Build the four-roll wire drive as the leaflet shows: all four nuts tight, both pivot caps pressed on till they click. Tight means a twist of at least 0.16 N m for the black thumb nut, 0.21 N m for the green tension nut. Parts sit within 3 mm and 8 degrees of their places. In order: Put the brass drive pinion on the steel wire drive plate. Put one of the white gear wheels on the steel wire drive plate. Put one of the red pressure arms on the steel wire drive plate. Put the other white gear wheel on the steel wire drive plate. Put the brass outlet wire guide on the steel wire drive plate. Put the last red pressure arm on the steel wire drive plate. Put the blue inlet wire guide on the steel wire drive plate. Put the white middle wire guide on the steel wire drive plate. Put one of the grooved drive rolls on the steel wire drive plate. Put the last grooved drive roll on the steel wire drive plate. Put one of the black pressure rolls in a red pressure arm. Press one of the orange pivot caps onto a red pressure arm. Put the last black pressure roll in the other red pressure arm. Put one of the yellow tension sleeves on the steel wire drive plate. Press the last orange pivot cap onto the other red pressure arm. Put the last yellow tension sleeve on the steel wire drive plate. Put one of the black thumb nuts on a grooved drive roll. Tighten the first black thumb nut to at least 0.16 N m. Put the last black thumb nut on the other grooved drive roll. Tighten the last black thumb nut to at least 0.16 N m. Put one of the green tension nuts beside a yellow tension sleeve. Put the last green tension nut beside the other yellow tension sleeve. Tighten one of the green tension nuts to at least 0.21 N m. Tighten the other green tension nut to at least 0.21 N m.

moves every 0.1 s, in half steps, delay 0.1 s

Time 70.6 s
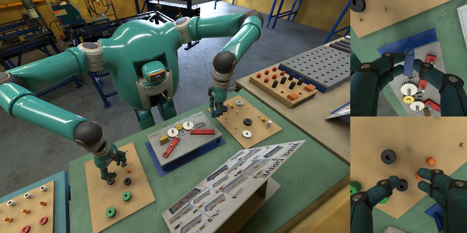C548 R432645316500600500532500595029t500476645i512522647m488522647e367565346 L533627370499600502515502401009t500514645i512488647m488487646e574563433

L429506489500446500500
L456510494500466500500
L480508499500482502500
hold
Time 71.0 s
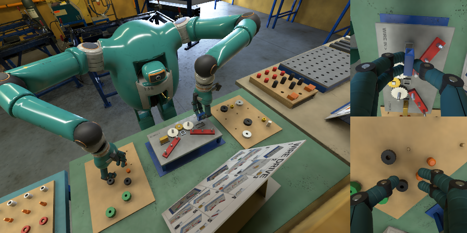C548 R432645316500600500532500595029t500476645i512522647m488522647e367565346 L520628368499600502548502412009t500514645i512488647m488487646e568562424

hold
hold
L500514498
L500528498
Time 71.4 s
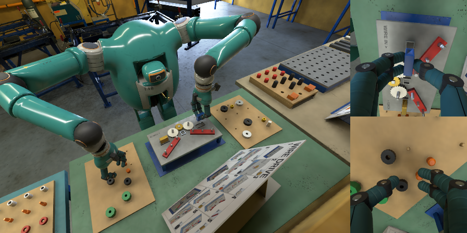C548 R432645316500600500532500595029t500476645i512522647m488522647e367565346 L519628368498600501550502413009t500514645i512488647m488487646e568563423

L500534500502502500500
L500532500
L500528500
L500520500
